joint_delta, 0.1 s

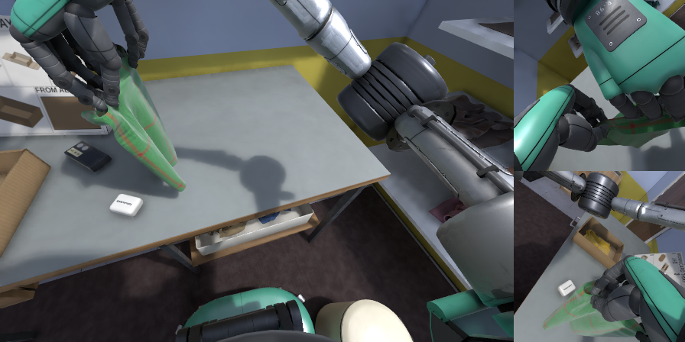R joints 96 9 -55 91 91 -86 -12, 431 127 1066, 0 2 -100, -3 100 2, 0, tips 16 43 123, 21 56 125, 4 55 124, -13 50 122, -28 53 109. L joints 94 35 -49 80 104 -98 -41, 542 123 1069, 1 0 -100, -1 100 0, 0, tips 17 -42 122, 21 -57 125, 4 -55 124, -13 -52 121, -28 -53 109. Torso joints 181. Base. Head -12 42. Camera 168 -17 1219, 57 -15 -80, -20 -98 4

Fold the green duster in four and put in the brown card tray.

R523475505480504493515500t501514494i499489496m500497499r500501500l500500500 L523510501491518480502500t501487495i499511496m500503499r500499500l500500500 T501
